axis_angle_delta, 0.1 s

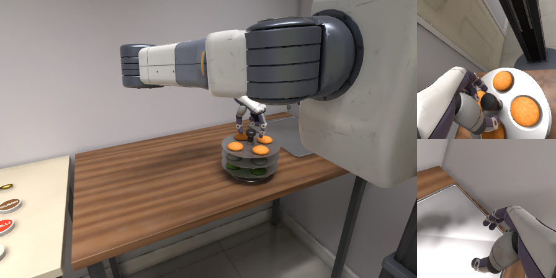R 590 -327 155, 0 0 -100, 17 -99 0, 66, tips 15 6 124, 24 87 126, 6 87 125, -10 40 66, -21 39 59. L 431 10 153, 1 1 -100, 81 59 1, 35, tips 15 -12 124, 15 -81 125, 6 -43 74, -10 -41 64, -22 -39 58. Base. Camera -208 463 484, 83 -38 -42, -43 -90 -3

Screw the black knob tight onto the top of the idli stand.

right position: 0.0 0.0 -0.1; gripper: 6.6; thumb: 0.0 0.0 0.0; index: 0.0 0.0 0.0; middle: 0.0 0.1 0.0; ring: 0.0 0.0 0.0; little: 0.0 0.0 -0.1
left position: 0.0 0.0 0.0; rotation: -0.02 -0.01 1.00 27.0; thumb: 0.0 0.0 0.1; index: 0.0 0.0 0.0; middle: 0.0 0.0 0.0; ring: 0.0 0.0 0.1; little: 0.0 0.0 0.0
base: 0.0 0.0 0.0
